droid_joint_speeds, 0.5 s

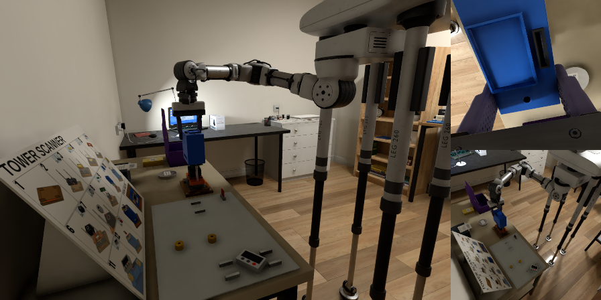R joints 78 104 -88 104 -77 89 118, 687 -212 1010, 0 -1 -100, 100 -5 0, 58. Torso joints 668. Base. Camera 862 607 1160, -34 -91 -24, -93 36 -3

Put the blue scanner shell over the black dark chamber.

[-0.01, -0.12, -0.18, 0.04, -0.17, -0.15, 0.03, 0.57, 0.000, 0.000, 0.000, 0.000]
